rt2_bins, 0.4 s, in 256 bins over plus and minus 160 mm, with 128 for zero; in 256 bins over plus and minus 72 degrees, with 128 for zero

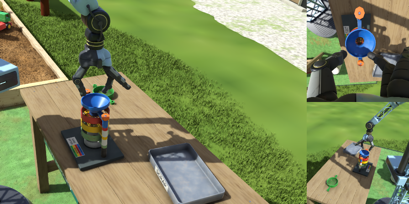R 401 391 1049, 1 0 -100, 53 85 0, 61, tips 0 -45 176, 30 125 157, 0 39 178, -30 125 157. Base. Camera 1096 -392 1652, -41 75 -52, 83 54 12

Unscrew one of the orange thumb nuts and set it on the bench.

0 104 142 126 128 128 118 154 128 128 128 128 128 128 128 128 128 128 128 128 128 128 128
